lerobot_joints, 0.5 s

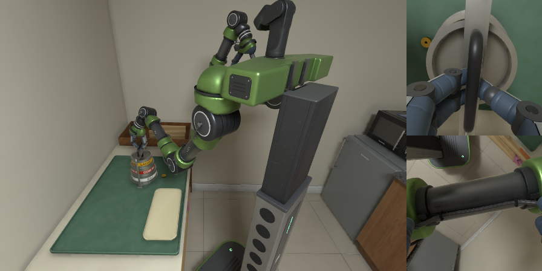R joints -5 80 126 -4 114 2, 275 -197 1513, 0 0 -100, 100 0 0, 126, tips 0 -75 146, 12 74 147, -12 74 147. L joints -7 32 88 -30 -91 -137, 677 208 1054, 0 0 -100, 71 70 0, 0, tips 0 4 144, 12 -3 145, -12 -3 146. Torso joints 699. Base. Camera -289 667 1697, 61 -63 -48, -71 -70 3
{"right_j1.pos": -5.2, "right_j2.pos": 79.8, "right_j3.pos": 125.8, "right_j4.pos": -3.7, "right_j5.pos": 114.5, "right_j6.pos": 2.5, "right_grip.pos": 100, "right_thumb_x.pos": 0.0, "right_thumb_y.pos": -74.8, "right_thumb_z.pos": 145.6, "right_index_x.pos": 11.5, "right_index_y.pos": 73.6, "right_index_z.pos": 146.7, "right_middle_x.pos": -11.5, "right_middle_y.pos": 73.6, "right_middle_z.pos": 146.7, "left_j1.pos": -6.6, "left_j2.pos": 31.8, "left_j3.pos": 87.8, "left_j4.pos": -30.0, "left_j5.pos": -91.4, "left_j6.pos": -137.1, "left_grip.pos": 0, "left_thumb_x.pos": 0.0, "left_thumb_y.pos": 4.1, "left_thumb_z.pos": 143.9, "left_index_x.pos": 11.5, "left_index_y.pos": -3.0, "left_index_z.pos": 145.2, "left_middle_x.pos": -11.5, "left_middle_y.pos": -2.7, "left_middle_z.pos": 145.6, "t1.pos": 699.0, "forward.pos": 0.0, "left.pos": 0.0, "turn_left.pos": 0.0}

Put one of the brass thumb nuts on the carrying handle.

{"right_j1.pos": -5.2, "right_j2.pos": 79.8, "right_j3.pos": 125.8, "right_j4.pos": -3.7, "right_j5.pos": 114.5, "right_j6.pos": 2.5, "right_grip.pos": 100, "right_thumb_x.pos": 0.0, "right_thumb_y.pos": -74.8, "right_thumb_z.pos": 145.6, "right_index_x.pos": 11.5, "right_index_y.pos": 73.6, "right_index_z.pos": 146.8, "right_middle_x.pos": -11.5, "right_middle_y.pos": 73.6, "right_middle_z.pos": 146.8, "left_j1.pos": -6.6, "left_j2.pos": 31.9, "left_j3.pos": 87.8, "left_j4.pos": -30.0, "left_j5.pos": -91.4, "left_j6.pos": -137.1, "left_grip.pos": 31, "left_thumb_x.pos": 0.0, "left_thumb_y.pos": 29.2, "left_thumb_z.pos": 145.6, "left_index_x.pos": 11.5, "left_index_y.pos": -27.5, "left_index_z.pos": 146.9, "left_middle_x.pos": -11.5, "left_middle_y.pos": -27.7, "left_middle_z.pos": 147.2, "t1.pos": 699.1, "forward.pos": 0.0, "left.pos": 0.0, "turn_left.pos": 0.0}
